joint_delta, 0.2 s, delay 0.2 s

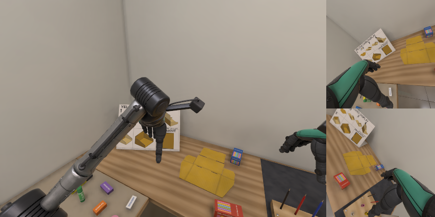R joints 37 106 -32 118 90 -53 23, 428 -416 313, 0 0 -100, 100 0 0, 96, tips 15 -12 123, 21 106 124, 4 106 125, -13 107 122, -28 104 102. L joints 62 8 -43 105 23 -115 49, 488 -1 337, 0 0 -100, -100 0 0, 96, tips 15 12 123, 21 -106 124, 4 -106 125, -13 -107 122, -28 -104 102. Torso joints 343. Base. Head -2 20. Camera 111 -3 618, 92 -3 -38, -3 -100 0

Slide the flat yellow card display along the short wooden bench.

R501503498502502502500500 L500500500502500499501500 B577488479
